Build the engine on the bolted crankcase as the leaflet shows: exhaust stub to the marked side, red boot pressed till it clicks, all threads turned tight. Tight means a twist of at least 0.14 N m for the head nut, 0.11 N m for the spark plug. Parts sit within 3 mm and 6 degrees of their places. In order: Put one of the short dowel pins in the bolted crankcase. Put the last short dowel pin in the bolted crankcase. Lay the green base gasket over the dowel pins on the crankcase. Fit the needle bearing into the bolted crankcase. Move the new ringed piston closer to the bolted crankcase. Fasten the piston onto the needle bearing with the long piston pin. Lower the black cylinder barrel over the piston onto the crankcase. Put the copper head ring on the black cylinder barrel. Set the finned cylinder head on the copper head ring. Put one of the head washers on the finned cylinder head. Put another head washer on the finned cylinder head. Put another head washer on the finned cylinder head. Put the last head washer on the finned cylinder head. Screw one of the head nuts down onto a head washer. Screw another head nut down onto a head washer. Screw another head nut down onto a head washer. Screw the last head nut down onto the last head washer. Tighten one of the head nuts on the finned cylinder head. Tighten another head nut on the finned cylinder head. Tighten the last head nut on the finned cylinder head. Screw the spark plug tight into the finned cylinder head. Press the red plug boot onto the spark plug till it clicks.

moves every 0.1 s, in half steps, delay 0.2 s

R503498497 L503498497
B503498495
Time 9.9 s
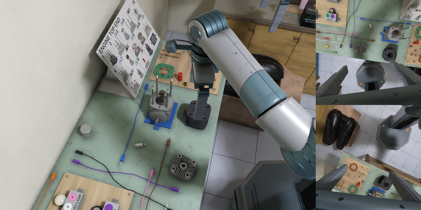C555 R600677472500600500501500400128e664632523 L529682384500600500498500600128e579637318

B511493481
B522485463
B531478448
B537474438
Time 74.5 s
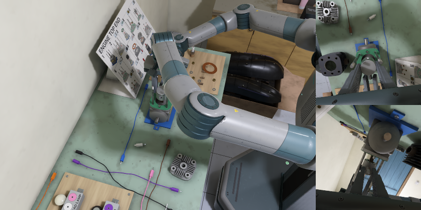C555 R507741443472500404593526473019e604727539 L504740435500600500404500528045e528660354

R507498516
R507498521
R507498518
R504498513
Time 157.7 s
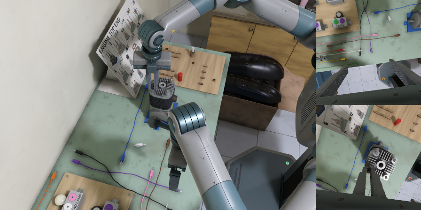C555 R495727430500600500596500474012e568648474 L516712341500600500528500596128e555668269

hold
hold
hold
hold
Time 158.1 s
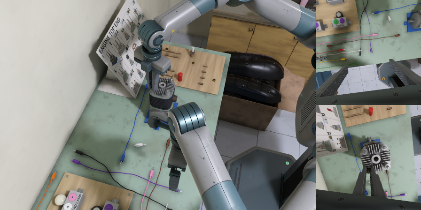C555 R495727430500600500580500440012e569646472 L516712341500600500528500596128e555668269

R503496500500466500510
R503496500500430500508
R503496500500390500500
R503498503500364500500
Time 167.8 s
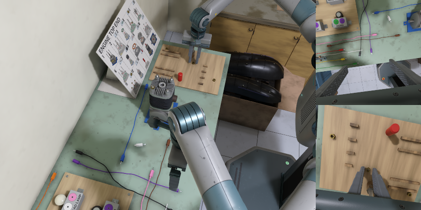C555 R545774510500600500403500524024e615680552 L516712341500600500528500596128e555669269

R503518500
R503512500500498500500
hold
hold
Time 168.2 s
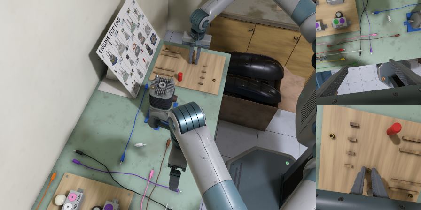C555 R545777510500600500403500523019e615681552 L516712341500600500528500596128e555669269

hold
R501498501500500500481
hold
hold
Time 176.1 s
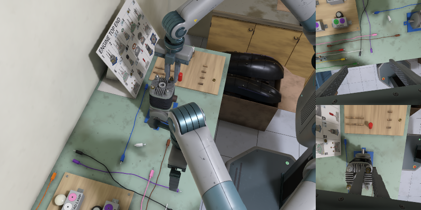C555 R514726439500600500597500476020e583626479 L516712341500600500528500596128e555669269

R501498504499346501500
R503498500500344500500
R504498501500344500500
R504498501500344500500
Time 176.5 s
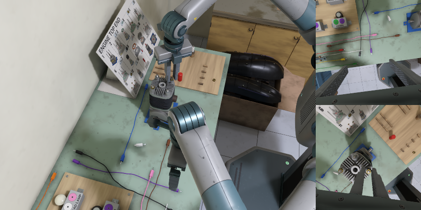C555 R514726440500600500583500556020e579636491 L516712341500600500528500596128e555669269

R503498503500344500500
R501500501499342501500
R501500501499342501500e483544520
R503500500500342500500
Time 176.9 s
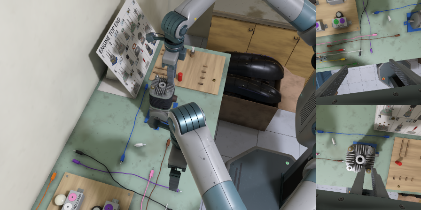C555 R514726440500600500509500600020e577645496 L516712341500600500528500596128e555669269

R504498501500344500500
R504498501500346500500
R503498503500348500500
R503498503500348500500
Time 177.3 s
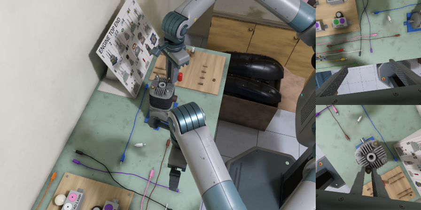C555 R514726440500600500428500569020e575651500 L516712341500600500528500596128e555669269

R503500500500350500500e487534504
R503498500500350500500
R503498500500350500500
R503498503500352500500e492520500
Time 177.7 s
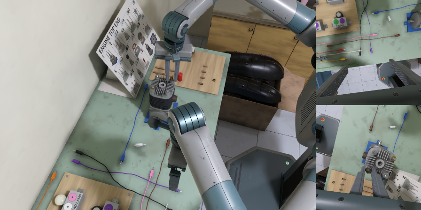C555 R514726440500600500401500490020e573657501 L516712341500600500528500596128e555669269

R503500503500358500500
R503498503500360500500
R503498500500356500500e493526501
R503498500500370500500
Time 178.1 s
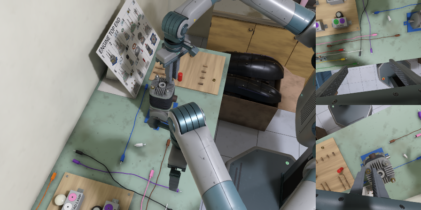C555 R513726440500600500441500420020e572660502 L516712341500600500528500596128e555668269

R501498501500412500500
R503498503500468500480
R504498501500530500500
R504500501500578500500
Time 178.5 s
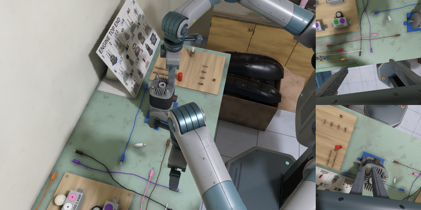C555 R513726440500600500502500400020e572663503 L516712341500600500528500596128e555669269

R504500501500614500500e503478492
R504500501500634500500
R504500499500644500500
R504500499500648500500
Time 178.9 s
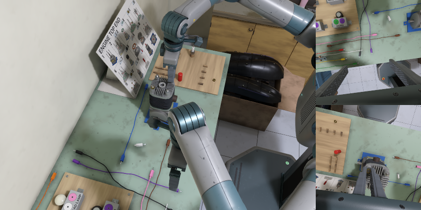C555 R513726440500600500461500408012e573660502 L516712341500600500528500596128e555669269

R504500499500650500500e504470484
R504500499500650500500
R504500499500650500500
R503500500500650500500
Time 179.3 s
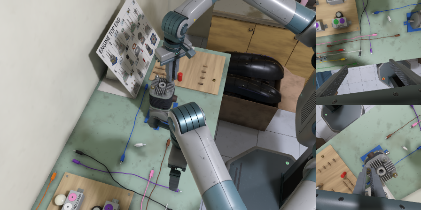C555 R514726440500600500405500468012e574655501 L516712341500600500528500596128e555669269

R501500499500652500500
R501500499500654500500e507464479
R501498499501656501500
R501498499501658501500
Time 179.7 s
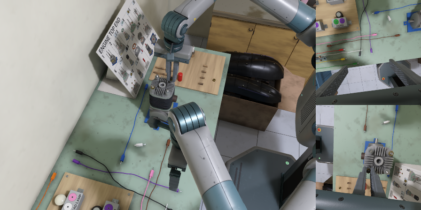C555 R514726440501600500414501551012e575650499 L516712341500600500528500596128e555669269

R501498499501658501500
R501498499500658503500e511460472
R501498499500658503500
R500498500501658501500
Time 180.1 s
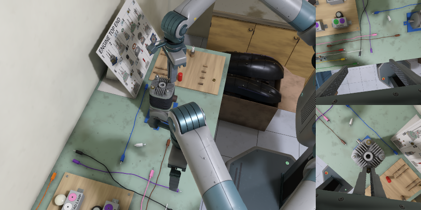C555 R514726440501600500486500599012e577643495 L516712341500600500528500596128e555669269

R500498500500658500500e511456458
R501498501500656500500
R501498501500656500500
R501498501501658501500
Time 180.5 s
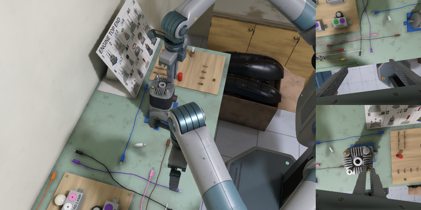C555 R514726440500600500569500572012e580635489 L516712341500600500528500596128e555669269

R501498501501658501500
R501498501501652501500
R501498501500612500500
R501498501500564500500
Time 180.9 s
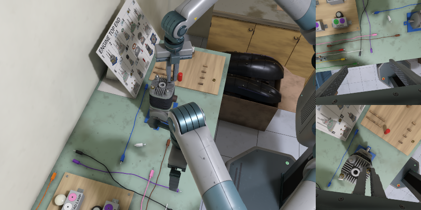C555 R514726440500600500600500491012e582628481 L516712341500600500528500596128e555669269

hold
hold
hold
hold
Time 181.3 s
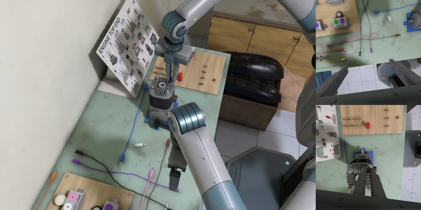C555 R514726440500600500589500454012e583626478 L516712341500600500528500596128e555668269

R504498501500466500510e486526526
R504498501500430500508e479550555
R504498501500390500500
R501498504500366500500
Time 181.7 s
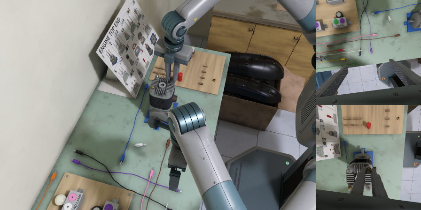C555 R514726440500600500595500468020e582628482 L516712341500600500528500596128e555669269

R501498504500352500500
R503498500499346501500
R503500500499344501500
R504500501499344501500
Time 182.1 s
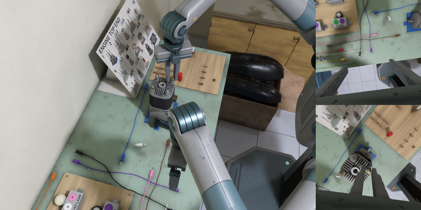C555 R513726440501600500589499545020e579637491 L516712341500600500528500596128e555669269

R503500503500342500500
R503498503500342500500
R501498501500342500500
R503498500499344501500e486542517
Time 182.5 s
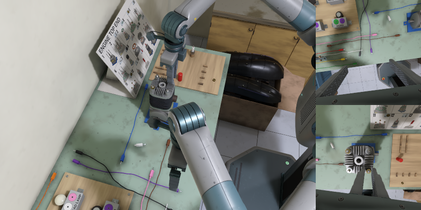C555 R514726440500600500520500598020e577645496 L516712341500600500528500596128e555669269

R503498500499344501500
R504498501500344500500
R504498501500344500500
R501498501500346500500e487536507
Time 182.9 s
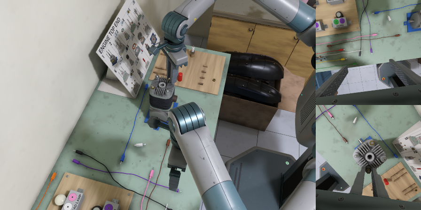C555 R514726440500600500436500577020e575652500 L516712341500600500528500596128e555669269

R501500501500348500500
R501498501500350500500
R504500501500354500500e490530504
R504498501500358500500e493516499
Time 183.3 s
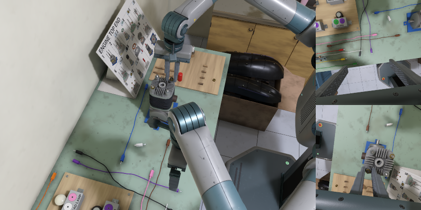C555 R513726440500600500401500511020e574656501 L516712341500600500528500596128e555669269

R504500501500360500500
R501498501500356500500
R501498501500352500500
R503498503500350500500e492526500
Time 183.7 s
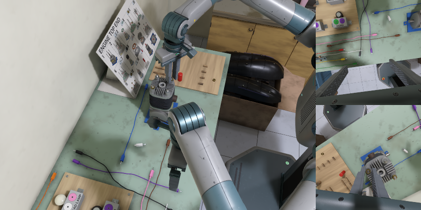C555 R514726440500600500431500428020e572660502 L516712341500600500528500596128e555669269

R503498503500368500500
R504498501500412500500
R504498501500468500480
R503498500500528500500
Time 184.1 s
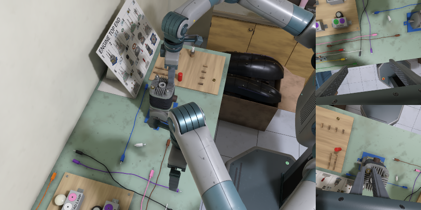C555 R514726440500600500499500400020e572664503 L516712341500600500528500596128e555669269

R503498500500576500500
R503498500500614500500
R503498500500634500500e504476493
R503498500500644500500
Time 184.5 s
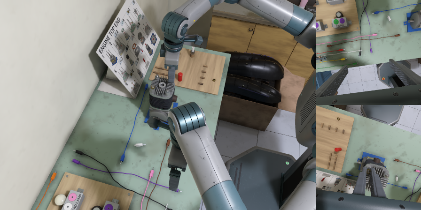C555 R514726440500600500470500405012e572663503 L516712341500600500528500596128e555669269

R503498500500648500500
R503498500500650500500
R503498500500650500500e506472489
R503498500500650500500
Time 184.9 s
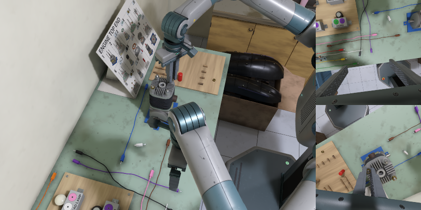C555 R514726440500600500409500458012e573658502 L516712341500600500528500596128e555669269

R503498500501650501500
R503498500501652501500
R503498500501654501500e508466483
R503498500499656501500
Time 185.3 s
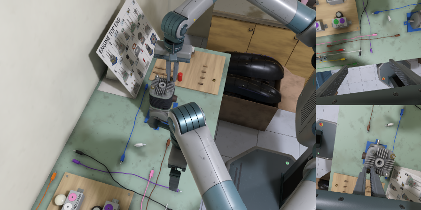C555 R514726440500600500405500531012e574654500 L516712341500600500528500596128e555669269

R503498500499658501500
R503498500500658500500e510460476
R503498500500658500500
R503498500500658500500
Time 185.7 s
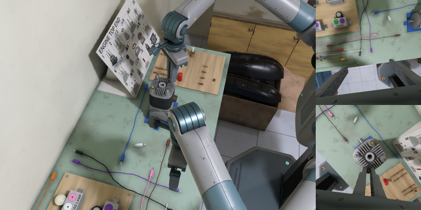C555 R514726440500600500475500597012e576647497 L516712341500600500528500596128e555669269

R503498500500658500500
R503498500500658500500
R503498500500658500500e511456458
R503498500500658500500
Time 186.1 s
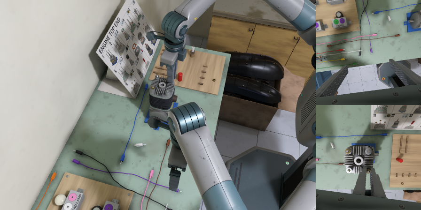C555 R514726440500600500560500580012e578639493 L516712341500600500528500596128e555669269

R503498500500656500500
R503498500501656499500
R503498500501652499500
R503498500501612499500
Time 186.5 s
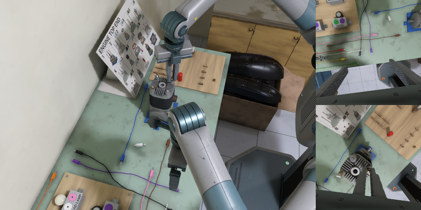C555 R514726440500600499600500503012e581631486 L516712341500600500528500596128e555669269

R503498500500564500500
hold
hold
hold
